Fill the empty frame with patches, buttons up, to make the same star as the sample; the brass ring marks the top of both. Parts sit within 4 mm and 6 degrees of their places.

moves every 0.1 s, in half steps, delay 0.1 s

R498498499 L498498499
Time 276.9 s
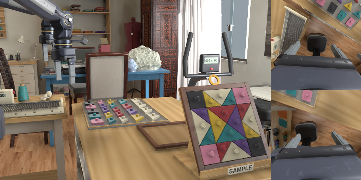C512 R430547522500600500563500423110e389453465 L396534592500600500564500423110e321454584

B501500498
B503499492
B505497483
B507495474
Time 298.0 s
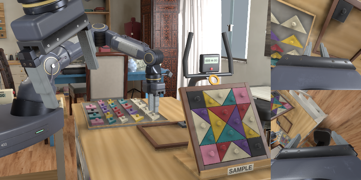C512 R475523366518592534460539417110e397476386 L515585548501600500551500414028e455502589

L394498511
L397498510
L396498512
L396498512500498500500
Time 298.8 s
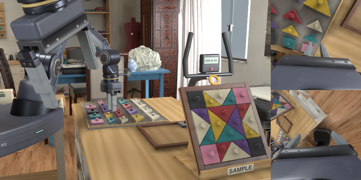C512 R475523366518592534460539417110e397476386 L470585553501600500552500415028e421482592

L424518508
L445524506
L470518503
hold
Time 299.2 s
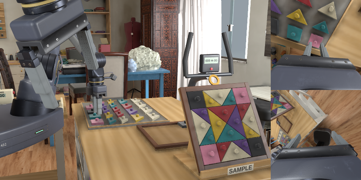C512 R475524366518592534460539417110e398476386 L455589555500600500553500415028e409479591

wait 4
L499500502
hold
hold
hold
L497518500
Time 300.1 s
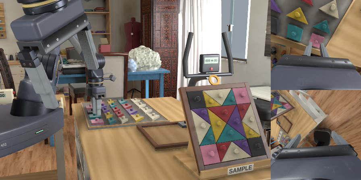C512 R475524366518592534460539417110e397476386 L455589555500600500553500415028e409479592

L497536500
L498532499
L498520499500500500484
hold
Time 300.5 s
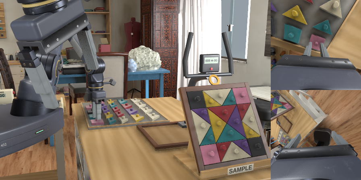C512 R475524366518592534460539417110e397476386 L455595555500600500553500415028e414485595

hold
hold
hold
Le514480485
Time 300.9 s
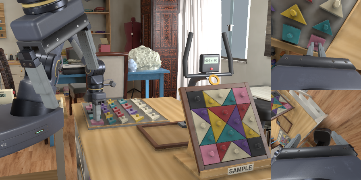C512 R475524366518592534460539417110e397476386 L455596555500600500553500415014e414485595

Le527458468
Le533452460
Le531456458
Le531460458
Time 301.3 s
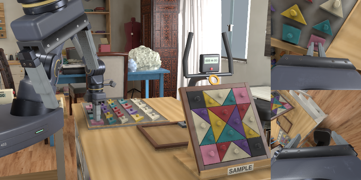C512 R475524366518592534460539417110e397476386 L455596555500600500553500415014e418478590

L497496500e524466461
L499474502e495458456
L499448502e467444440
L502440497e466440432
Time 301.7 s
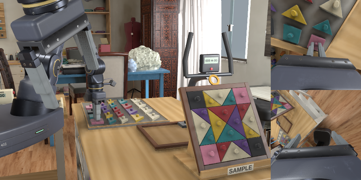C512 R475524366518592534460539417110e397476386 L455592555500600500553500415014e420465577

L510444490e475450434
L517448488e478462443
L519448484e466482475
L520446483e455506516
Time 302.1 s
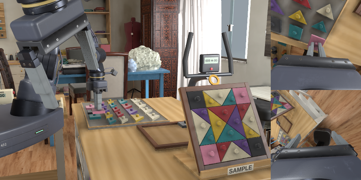C512 R475524365518592534460539417110e397476386 L457582553500600500553500415014e416458566

L525442484e458514529
L534442478e480506513
L555438464e514492488
L575444454
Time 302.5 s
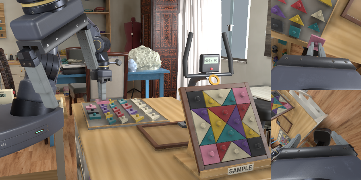C512 R475523366518592534460539417110e397476386 L463570549500600500553500415014e408459569

L586464449
L589484452
L595500454500498497500e598474336
L599514454
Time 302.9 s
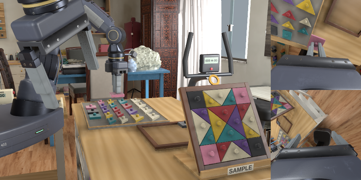C512 R475524366518592534460539417110e397476386 L481561538499600500553501415014e423451547

L600526457
L601532458
L600536460
L595538464
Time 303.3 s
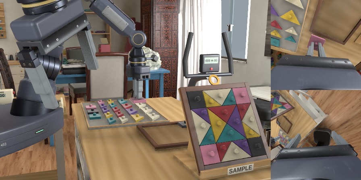C512 R475524365519592534460539417110e397476386 L504566528500600500553500415014e445456523

L596538465
L595540466
L595540466
L599538464
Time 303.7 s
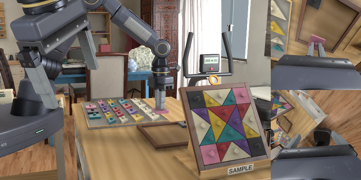C512 R475524365518592534460539417110e397476386 L528577518499600500553500415014e467473511

L600536463
L600534463
L596528465
L587522468
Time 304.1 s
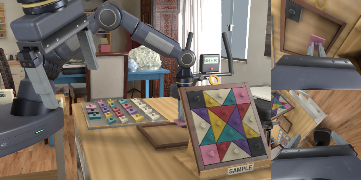C512 R475524365518592534460539417110e397475386 L547584511499600500553500415014e478488508

L569516474
L545510484
L520502493
L503498500501500498500
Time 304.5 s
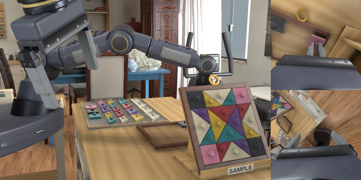C512 R475524365518592534460539417110e397475386 L562589504499600500553500415014e487508508

hold
hold
hold
L498512503
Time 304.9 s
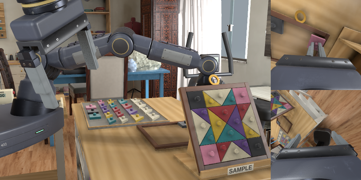C512 R475524365518592534460539417110e397475386 L563589504500600500553500415014e487509508

L496526502
L496530502
L497522500
L500514500
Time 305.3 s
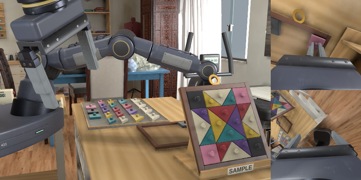C512 R475524365518592534460539417110e397475386 L563594504500600500553500415014e488511508

L501508498
L501506498
L498504499500500500514
hold
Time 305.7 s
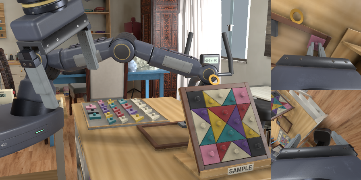C512 R475524365518592534460539417110e397475386 L564596504500600500553500415014e488513508

hold
hold
hold
hold
